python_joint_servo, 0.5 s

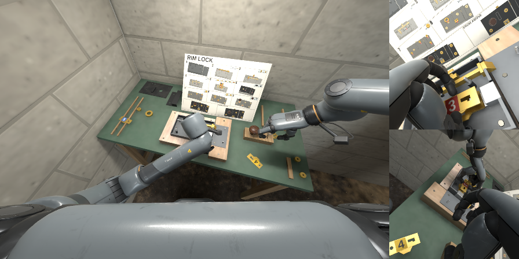R joints 11 125 -28 132 155 -39 -80, 372 -304 1007, 2 0 -100, 26 97 1, 26, tips 17 17 108, 27 75 109, 6 44 75, -13 40 66. L joints 18 15 -55 113 -9 -90 56, 469 -25 912, 1 1 -100, -100 8 0, 14, tips 17 -24 108, 26 -65 109, 6 -45 64, -14 -42 57. Torso joints 711. Base. Camera 120 -2 1453, 55 -1 -84, -1 -100 0
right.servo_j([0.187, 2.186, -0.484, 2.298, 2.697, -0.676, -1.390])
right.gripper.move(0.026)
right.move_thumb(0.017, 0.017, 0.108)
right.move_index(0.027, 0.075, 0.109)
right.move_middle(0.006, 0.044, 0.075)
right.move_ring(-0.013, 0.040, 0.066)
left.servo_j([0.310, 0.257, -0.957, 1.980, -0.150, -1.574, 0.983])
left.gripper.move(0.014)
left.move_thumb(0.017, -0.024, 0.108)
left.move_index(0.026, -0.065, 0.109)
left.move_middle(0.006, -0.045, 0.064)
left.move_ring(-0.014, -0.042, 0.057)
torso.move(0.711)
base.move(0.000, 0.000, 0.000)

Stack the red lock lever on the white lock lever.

right.move_middle(0.006, 0.044, 0.074)
left.servo_j([0.304, 0.250, -0.943, 1.964, -0.119, -1.567, 0.977])
left.gripper.move(0.000)
left.move_thumb(0.017, -0.028, 0.107)
left.move_index(0.025, -0.060, 0.107)
left.move_ring(-0.013, -0.042, 0.056)
base.move(0.000, 0.000, -0.001)
